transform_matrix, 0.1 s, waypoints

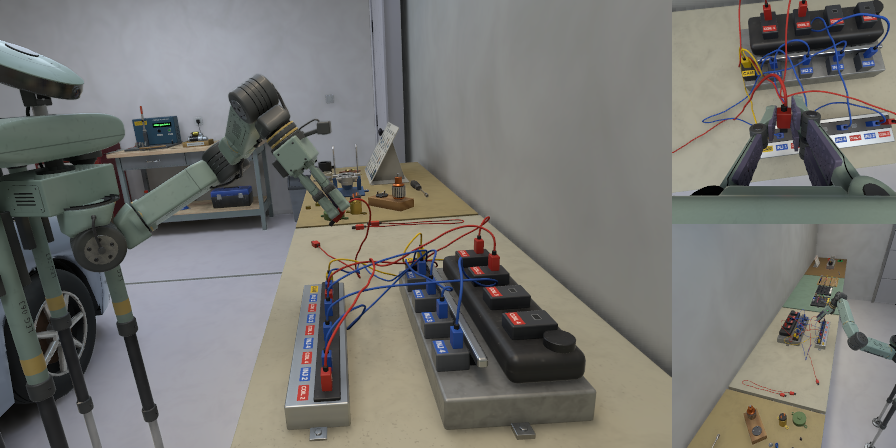R 816 8 243, 55 9 -83, 16 -99 0, 18. Base. Camera 1058 -774 447, -29 91 -29, 96 28 -8
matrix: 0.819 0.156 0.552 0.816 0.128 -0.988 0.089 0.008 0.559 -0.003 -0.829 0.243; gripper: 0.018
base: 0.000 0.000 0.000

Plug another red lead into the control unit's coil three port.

matrix: 0.720 0.204 0.664 0.829 0.145 -0.979 0.143 -0.063 0.679 -0.007 -0.734 0.253; gripper: 0.000
